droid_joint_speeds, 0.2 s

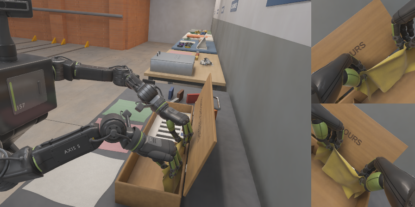R joints 69 20 -49 70 45 -57 20, 705 -80 925, 28 19 -94, 89 31 33, 0, tips 16 43 123, 22 55 126, 5 54 124, -13 50 122, -28 52 109. L joints 86 24 -84 73 43 -50 57, 712 73 924, 35 -12 -93, -92 12 -36, 0, tips 15 -44 123, 21 -57 126, 4 -54 125, -12 -51 122, -28 -53 109. Torso joints 311. Base. Camera 804 -595 1357, -27 88 -39, 94 32 7

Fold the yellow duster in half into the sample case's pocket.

[-0.01, 0.12, -0.10, 0.26, 0.02, -0.15, 0.19, 1.00, 0.000, 0.000, 0.000, 0.000, 0.000, 0.000, 0.000, 0.000, 0.000, 0.000, 0.000, 0.000, 0.000, 0.000, 0.000, 0.01, 0.02, 0.00, 0.08, 0.11, -0.12, -0.02, 1.00, 0.000, 0.000, 0.000, 0.000, 0.000, 0.000, 0.000, 0.000, 0.000, 0.000, 0.000, 0.000, 0.000, 0.000, 0.000, 0.004, 0.000, 0.000, 0.00]
